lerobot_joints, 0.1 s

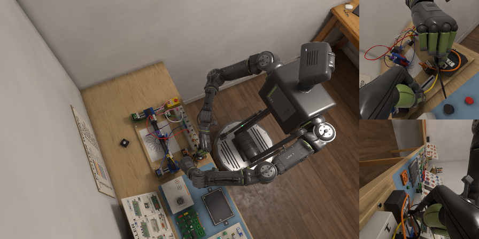R joints 40 27 -52 98 56 -39 -61, 541 14 75, 69 21 -69, -13 98 17, 0, tips 13 44 124, 16 55 126, 6 45 63, -10 43 56, -22 42 51. L joints 82 11 -93 35 125 -64 -85, 630 48 80, 15 -1 -99, 10 99 0, 0, tips 15 -40 125, 17 -51 125, 6 -44 64, -10 -42 57, -21 -41 52. Torso joints 456. Base. Camera 816 264 1424, -19 -33 -92, -90 43 3
{"right_j1.pos": 40.3, "right_j2.pos": 26.7, "right_j3.pos": -52.4, "right_j4.pos": 98.3, "right_j5.pos": 56.3, "right_j6.pos": -39.4, "right_j7.pos": -61.3, "right_grip.pos": 0, "right_thumb_x.pos": 12.7, "right_thumb_y.pos": 43.6, "right_thumb_z.pos": 124.4, "right_index_x.pos": 16.1, "right_index_y.pos": 54.6, "right_index_z.pos": 126.3, "right_middle_x.pos": 6.4, "right_middle_y.pos": 44.9, "right_middle_z.pos": 62.6, "right_ring_x.pos": -9.8, "right_ring_y.pos": 42.8, "right_ring_z.pos": 56.3, "right_little_x.pos": -22.2, "right_little_y.pos": 41.7, "right_little_z.pos": 51.3, "left_j1.pos": 82.3, "left_j2.pos": 10.6, "left_j3.pos": -92.9, "left_j4.pos": 35.5, "left_j5.pos": 124.8, "left_j6.pos": -64.4, "left_j7.pos": -84.6, "left_grip.pos": 0, "left_thumb_x.pos": 15.4, "left_thumb_y.pos": -40.4, "left_thumb_z.pos": 125.4, "left_index_x.pos": 16.7, "left_index_y.pos": -50.7, "left_index_z.pos": 125.4, "left_middle_x.pos": 6.2, "left_middle_y.pos": -44.2, "left_middle_z.pos": 64.4, "left_ring_x.pos": -9.7, "left_ring_y.pos": -42.0, "left_ring_z.pos": 57.4, "left_little_x.pos": -21.3, "left_little_y.pos": -41.4, "left_little_z.pos": 52.0, "t1.pos": 456.3, "forward.pos": 0.0, "left.pos": 0.0, "turn_left.pos": 0.0}

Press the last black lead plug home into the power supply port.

{"right_j1.pos": 40.7, "right_j2.pos": 26.5, "right_j3.pos": -53.2, "right_j4.pos": 96.2, "right_j5.pos": 58.3, "right_j6.pos": -40.9, "right_j7.pos": -61.8, "right_grip.pos": 0, "right_thumb_x.pos": 15.9, "right_thumb_y.pos": 51.5, "right_thumb_z.pos": 122.4, "right_index_x.pos": 18.1, "right_index_y.pos": 41.3, "right_index_z.pos": 122.3, "right_middle_x.pos": 6.4, "right_middle_y.pos": 44.9, "right_middle_z.pos": 62.5, "right_ring_x.pos": -9.9, "right_ring_y.pos": 42.9, "right_ring_z.pos": 56.5, "right_little_x.pos": -21.9, "right_little_y.pos": 41.7, "right_little_z.pos": 51.3, "left_j1.pos": 82.2, "left_j2.pos": 10.3, "left_j3.pos": -92.9, "left_j4.pos": 34.8, "left_j5.pos": 124.8, "left_j6.pos": -64.6, "left_j7.pos": -84.9, "left_grip.pos": 0, "left_thumb_x.pos": 15.5, "left_thumb_y.pos": -50.7, "left_thumb_z.pos": 122.3, "left_index_x.pos": 17.9, "left_index_y.pos": -41.2, "left_index_z.pos": 122.1, "left_middle_x.pos": 6.2, "left_middle_y.pos": -44.2, "left_middle_z.pos": 64.8, "left_ring_x.pos": -9.7, "left_ring_y.pos": -42.1, "left_ring_z.pos": 57.1, "left_little_x.pos": -20.9, "left_little_y.pos": -40.9, "left_little_z.pos": 52.3, "t1.pos": 456.0, "forward.pos": 0.0, "left.pos": 0.0, "turn_left.pos": 0.0}
